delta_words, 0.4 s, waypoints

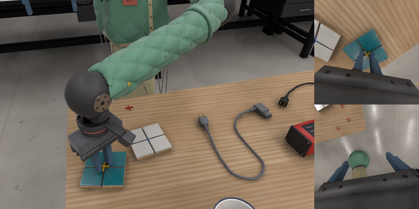R -294 226 710, 0 100 0, -97 0 -26, 110. L -129 489 377, 0 100 -1, -70 -1 -72, 19. Camera 521, 0 63 78, 100 0 0

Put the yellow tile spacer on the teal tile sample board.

R right 0 tipaway 0 L down 2 away 2 close 8
